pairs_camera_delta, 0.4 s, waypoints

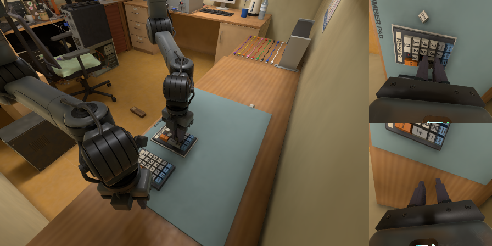R -120 193 421, -2 70 71, 100 3 -1, 28. L -24 48 629, -2 70 72, 86 38 -35, 16. Base. Camera 537, 2 -70 -71

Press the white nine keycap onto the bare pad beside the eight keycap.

R: position x=+0 y=+0 z=+0 | L: position x=-1 y=+3 z=+3 rotation rx=-0.3 ry=+0.3 rz=-0.3 grip=+15 | base forward=+0 left=+0 turn_left=+0.0
